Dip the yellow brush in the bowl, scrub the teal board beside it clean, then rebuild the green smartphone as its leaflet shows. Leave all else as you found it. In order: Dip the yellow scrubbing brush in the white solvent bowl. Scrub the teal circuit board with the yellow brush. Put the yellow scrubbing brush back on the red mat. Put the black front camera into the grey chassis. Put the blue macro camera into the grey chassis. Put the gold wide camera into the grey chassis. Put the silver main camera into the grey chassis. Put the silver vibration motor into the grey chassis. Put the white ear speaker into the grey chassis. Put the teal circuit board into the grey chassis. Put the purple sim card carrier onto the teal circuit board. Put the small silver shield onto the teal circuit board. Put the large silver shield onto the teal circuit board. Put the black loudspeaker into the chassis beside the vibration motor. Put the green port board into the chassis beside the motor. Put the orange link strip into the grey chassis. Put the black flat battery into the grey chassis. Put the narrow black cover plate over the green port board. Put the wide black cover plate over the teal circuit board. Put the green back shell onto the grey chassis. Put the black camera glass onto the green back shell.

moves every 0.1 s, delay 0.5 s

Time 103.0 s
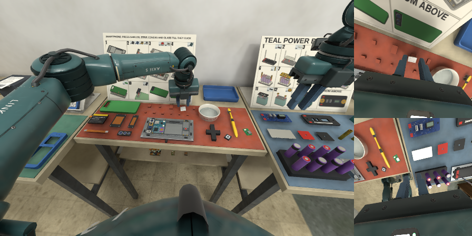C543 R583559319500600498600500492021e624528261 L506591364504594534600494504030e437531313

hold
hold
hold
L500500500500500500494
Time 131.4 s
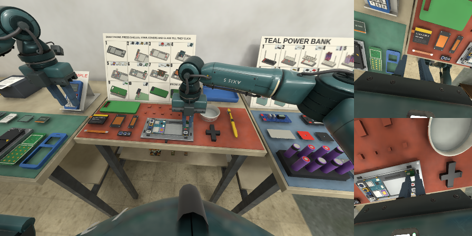C543 R508593334499600499600501492013e576537301 L410567335500600499600500491031e374532273

R500488500 L504506499500486500489
R501475499 L507513497500472500500
R508469498 L509516496500466500500
R518471496 L509515496500465500500
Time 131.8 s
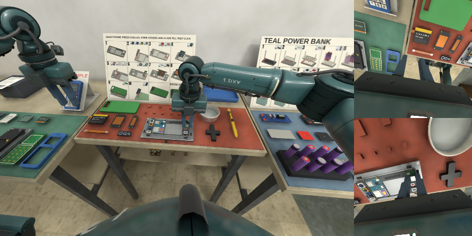C542 R510592338500600498600500494016e578537306 L412566337500600499600500493031e377532275

R533475494 L510516495500463500500
R545481491 L509516495500463500500
R552484490 L509516495500464500500
R552485490 L509515496500464500500
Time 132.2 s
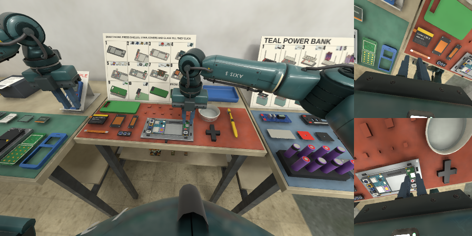C543 R509585334500600498600500492016e577533300 L413571334500600499598500522020e374533273

R551485490e540494474 L509516496500464500500
R552485490e538495472 L509516496501464500500
R552484490e535497471 L508514496500464500500
R553484490e532497470 L507513497500465500500
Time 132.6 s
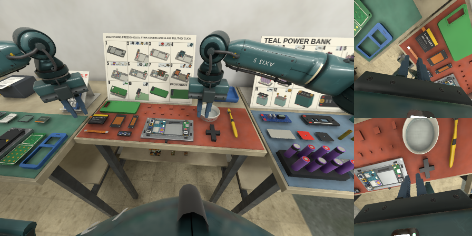C543 R526576330499600499600501492016e592530294 L417578332500600498573501568020e373535273

R552485490 L506515498500477500500
R552485490 L504518498500490500500
R551485490 L502512499500498500500
R550485490 L501505500
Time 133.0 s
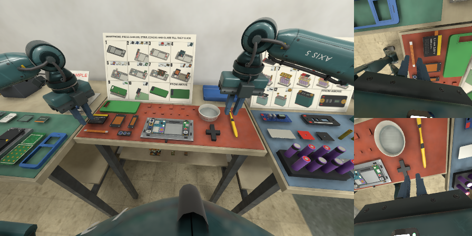C543 R548569326499600499600501492016e607528282 L420584330501600499530501595020e373537273

R543487491 L500500500
R532491494
R517495497
R506498499
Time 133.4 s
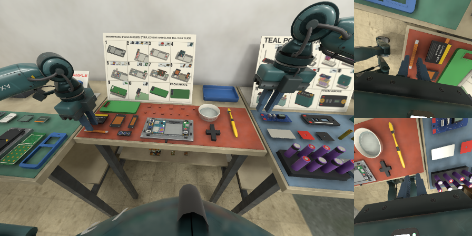C542 R571563328499600499600501494016e622527276 L424589332501600499507501600020e377538274

hold
hold
hold
hold
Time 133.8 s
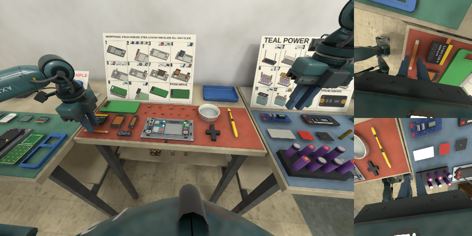C542 R585559325499600499600501494016e627528268 L424589332501600499507501600020e376538274

hold
L500505500500500500495
L500510501
L500513501
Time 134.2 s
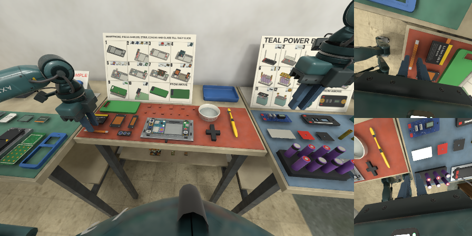C543 R583559319500600498600500492016e624528261 L422590329501600499509501600020e373538273

L500511501
L500507500
hold
hold
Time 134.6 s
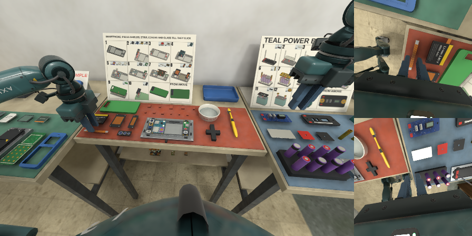C542 R585558325500600498600500494016e627528268 L424591332501600499507501600015e377539274

hold
L500500500500500500494
hold
hold
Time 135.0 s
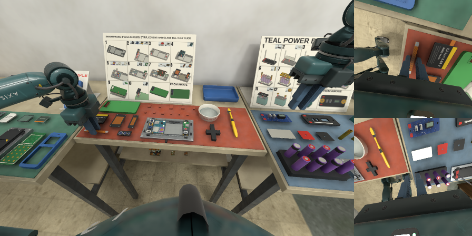C543 R583559319500600498600500492016e624528261 L422595329501600499509501600015e373540273

hold
L500500500500500500497
hold
hold
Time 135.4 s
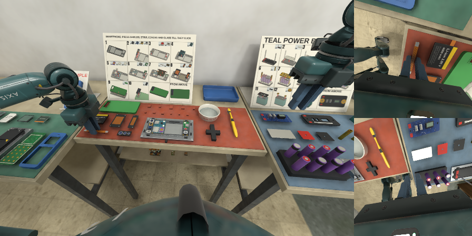C543 R583559319500600498600500492016e624528261 L422595329501600499509501600009e373540273

hold
hold
hold
Re500500500 L501488500e500493501
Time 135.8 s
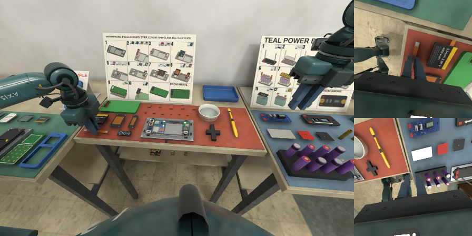C543 R583559319500600498600500492016e624528261 L422595329501600499509501600008e373540273

L505477501
L520478503
L535488505
L548495507500500500500
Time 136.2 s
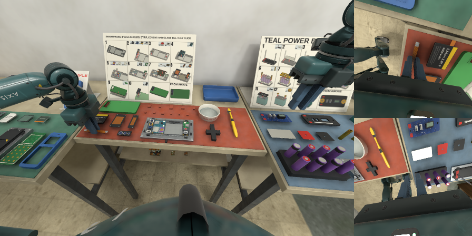C543 R583559319500600498600500492016e624528261 L422595329501600499509501600008e373540273

L552498507
L554500507
L554500507e533496534
L554500508e535496532
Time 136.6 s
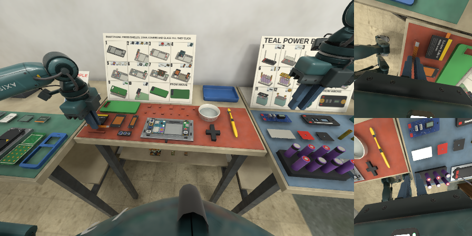C543 R583559319500600499600500492016e624528262 L429588331501600499509501600008e377537278

L553499508e538496530
L553500507
L553500507
L554500507
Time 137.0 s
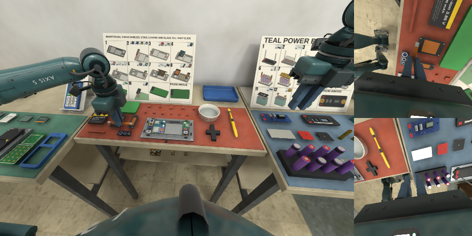C543 R583559319500600498600500492016e624528261 L451587333500600499509501600008e389536293

L553500507
L546500506
L536502505501500499500
L524507504
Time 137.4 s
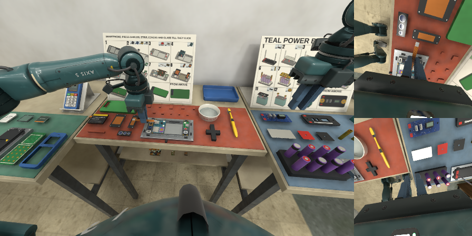C543 R583559319500600498600500492016e624528261 L473587336500600498509502600008e406535305

L513512502
L505510501
hold
hold
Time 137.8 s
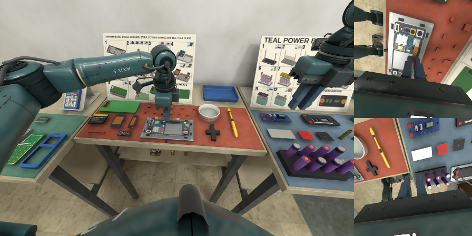C542 R585558325500600498600500494016e627528268 L494587343500600499507501600008e426535313

hold
hold
hold
hold
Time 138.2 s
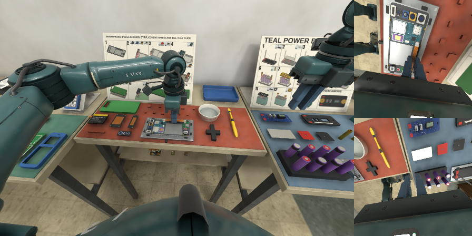C543 R583559319500600498600500492016e624528261 L496591339501600499509501600008e426537312

L500502500
L500504500
L500505500
L500504500
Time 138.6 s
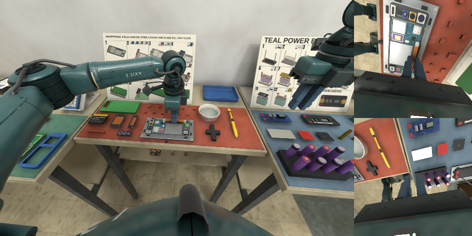C543 R583559319500600498600500492016e624528261 L496591339501600499509501600008e426537312

L500504500
L500504500
hold
hold
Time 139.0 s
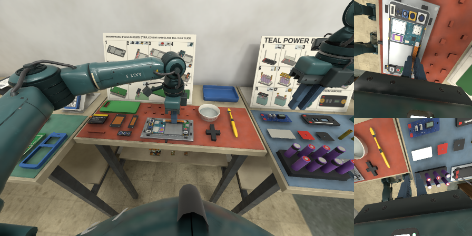C543 R583559319500600498600500492016e624528261 L496592339501600499509501600008e426537312

hold
L500500500
L500499500
hold
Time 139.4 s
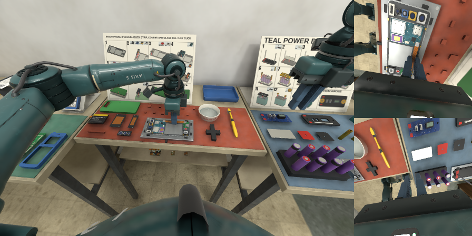C543 R583559319500600499600500492016e624528261 L496593339501600499509501600008e426538312

hold
hold
L500499500500500500504
hold
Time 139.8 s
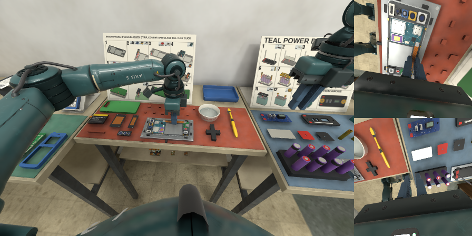C543 R583559319500600498600500492016e624528261 L496593339501600499509501600008e426538312

hold
hold
L497489500
L492480501500500500540
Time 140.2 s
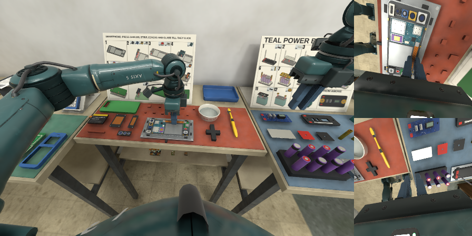C542 R585558325500600498600500494016e627528268 L498592343501600499507501600012e429537314

L476482502500500500540
L460493503500499500540
L449499505500499500535
L447500505
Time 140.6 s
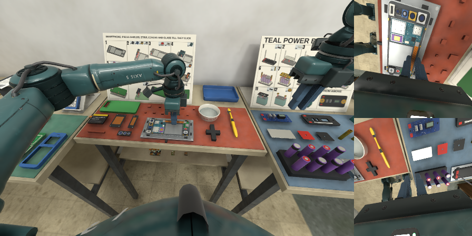C543 R583559319500600498600500492016e624528261 L496591339501600499509501600012e426537312

L446500504
L446500504
L446500504500499501500e465498478
L447500504e469498478
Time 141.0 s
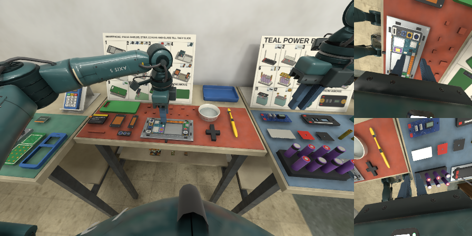C542 R585558325500600498600500494016e627528268 L483586344501600499506500600048e416535310

Re500497499 L447500504499499500500e470499477
L446501504499499500500
L446500504
L448500504500499501500
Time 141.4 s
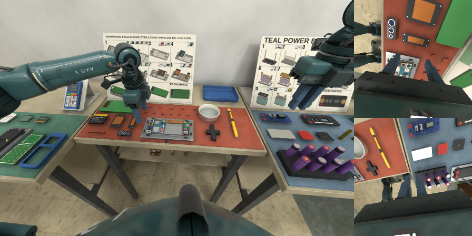C543 R583559319500600498600500492016e624528261 L459586342501600499508500600065e398536300

L450500504
L456501503
L468507502
L482511502
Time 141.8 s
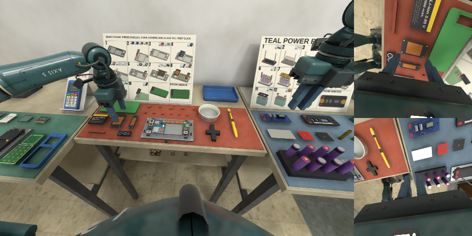C543 R583559319500600499600500492016e624528261 L437587344501600499507501600065e386536290

L493510501
hold
L500500500
hold
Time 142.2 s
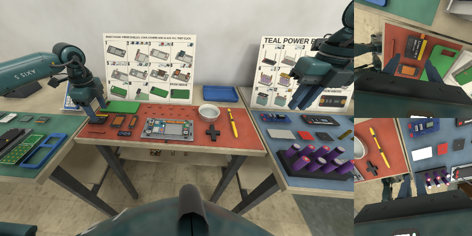C543 R583559319500600499600500492016e624528261 L419588346501600499506501600065e380537283

hold
hold
hold
hold
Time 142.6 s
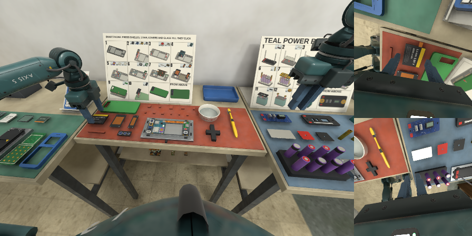C543 R583559319500600498600500492016e624528261 L417590346500600499506501600065e379538282

L500504500500500499495
L499508500
L499510500
L499509500
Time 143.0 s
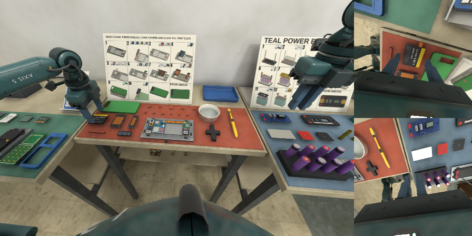C543 R583559319500600498600500492016e624528261 L417590346500600499506501600065e379538282

L500506500
hold
hold
L500500500500501500500
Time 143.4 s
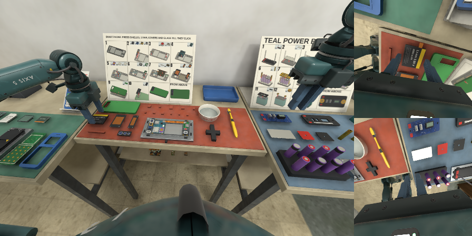C542 R585559325500600498600500494016e627527267 L419592348501600499504501600060e382538283

hold
hold
L500500500500500500495
hold
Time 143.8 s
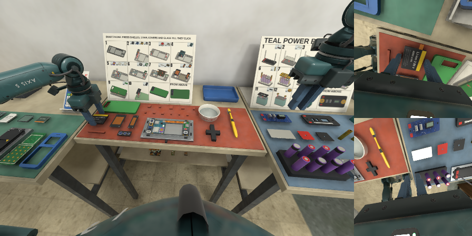C543 R583559319500600498600500492016e624528261 L417594346501600499506501600060e379539282

hold
hold
L500500500500500500496
hold
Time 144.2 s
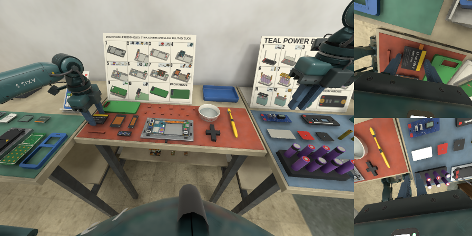C543 R583559319500600498600500492016e624528261 L417594346501600499507501600056e379539282

hold
hold
L503488500
L508478499
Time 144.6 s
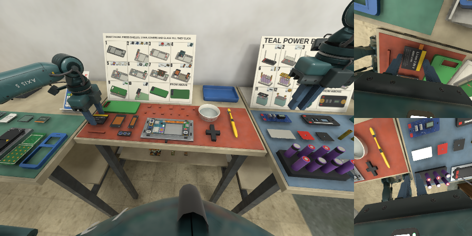C543 R583559319500600498600500492016e624528261 L417594346501600499507501600054e379539282

R500500500 L523480496
L539490492
Re500501500 L550497490e514495517
L553499490
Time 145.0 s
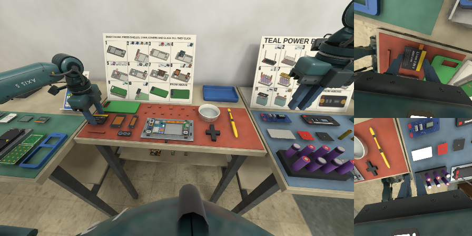C543 R583559319500600498600500492016e624528261 L417593346501600499507501600053e379539282

L554500490
L554500490500501500500
L555500490
L554500490
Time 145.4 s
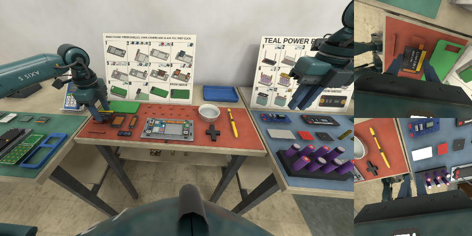C543 R583559319500600498600500492016e624528261 L431587343501600499507501600053e383537286

L554500489
L554500489e535495522
L554500490500501499500
L554500490
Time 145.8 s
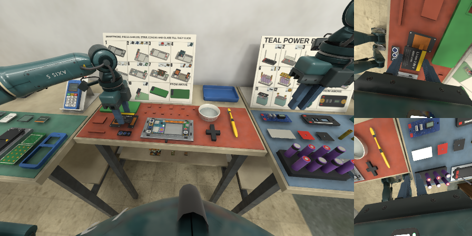C543 R583559319500600498600500492016e624528261 L454587339500600499508501600053e393536296

L549500491
L543500491
L530505494
L517509497
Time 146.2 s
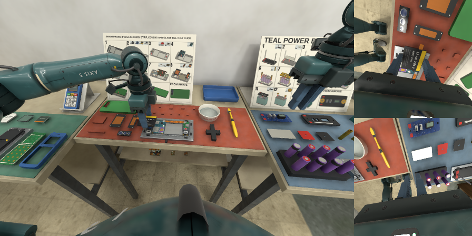C543 R583559319500600498600500492016e624528261 L476587334500600499508501600053e407535305

L506508499
hold
L500500500
hold
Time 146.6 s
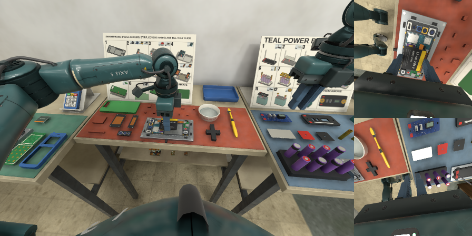C542 R585558325500600498600500494016e627527268 L496587335501600499507501600053e424535313

hold
hold
hold
hold
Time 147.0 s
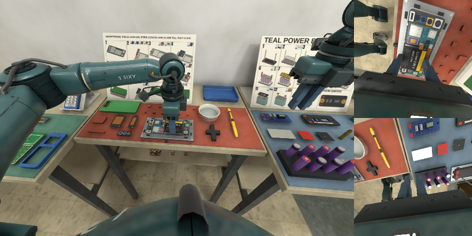C543 R583559319500600498600500492016e624528261 L495590331501600499509501600053e423536311

L499502500500501501500
L499503500
L500504500
L500504500
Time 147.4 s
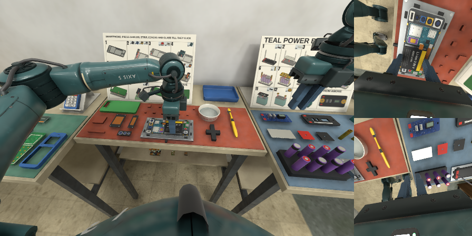C543 R583559319500600498600500492016e624528261 L495590331501600499509501600053e423536311

L500504500
L500503500
hold
hold
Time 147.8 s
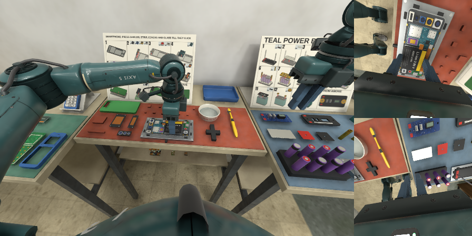C543 R583559319500600498600500492016e624528261 L495591331500600499509501600053e423536311

hold
L501500500
L501501500
hold
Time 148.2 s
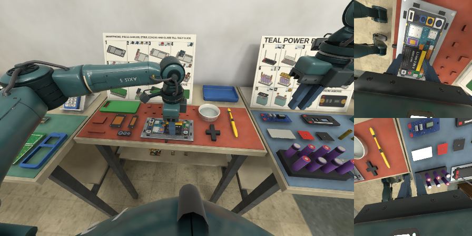C543 R583559319500600498600500492016e624528261 L495592331500600499509501600053e423537311

hold
L500501500
hold
hold
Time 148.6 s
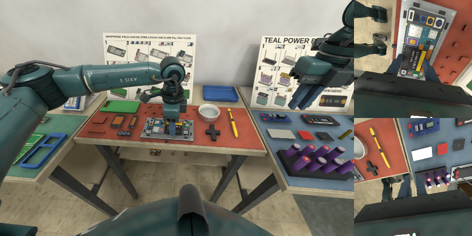C543 R583559319500600498600500492016e624528261 L495592331500600499509501600053e423537311

L500501500500500499504
hold
hold
hold
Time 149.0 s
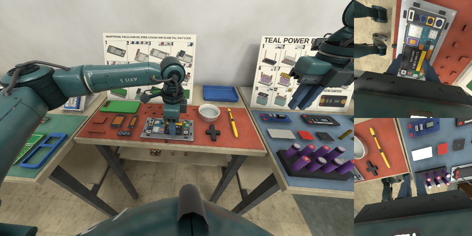C543 R583559319500600498600500492016e624528261 L495592331500600499509501600053e423537311

hold
hold
L498491501
L493482502500500501528
